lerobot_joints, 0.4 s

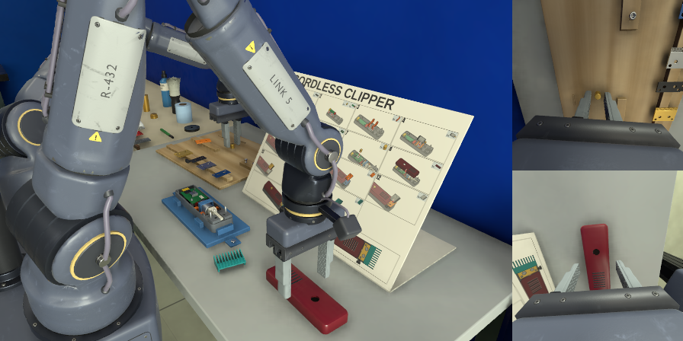R joints -14 18 -31 124 -17 36 89, 348 -298 40, 0 0 -100, -100 2 0, 68. L joints 21 50 27 74 -45 66 107, 574 281 28, 0 1 -100, -100 0 0, 24. Torso joints 533. Base. Camera 17 -665 469, 50 74 -44, 82 -57 -3
{"right_j1.pos": -13.6, "right_j2.pos": 17.8, "right_j3.pos": -31.4, "right_j4.pos": 123.6, "right_j5.pos": -17.3, "right_j6.pos": 36.5, "right_j7.pos": 88.5, "right_grip.pos": 62, "left_j1.pos": 21.5, "left_j2.pos": 49.5, "left_j3.pos": 26.7, "left_j4.pos": 73.7, "left_j5.pos": -44.9, "left_j6.pos": 66.4, "left_j7.pos": 107.4, "left_grip.pos": 22, "t1.pos": 532.9, "forward.pos": 0.0, "left.pos": 0.0, "turn_left.pos": 0.0}

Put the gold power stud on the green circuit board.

{"right_j1.pos": -13.6, "right_j2.pos": 17.8, "right_j3.pos": -31.4, "right_j4.pos": 123.6, "right_j5.pos": -17.3, "right_j6.pos": 36.5, "right_j7.pos": 88.5, "right_grip.pos": 62, "left_j1.pos": 21.5, "left_j2.pos": 49.6, "left_j3.pos": 26.6, "left_j4.pos": 73.8, "left_j5.pos": -44.9, "left_j6.pos": 66.3, "left_j7.pos": 107.5, "left_grip.pos": 6, "t1.pos": 533.0, "forward.pos": 0.0, "left.pos": 0.0, "turn_left.pos": 0.0}
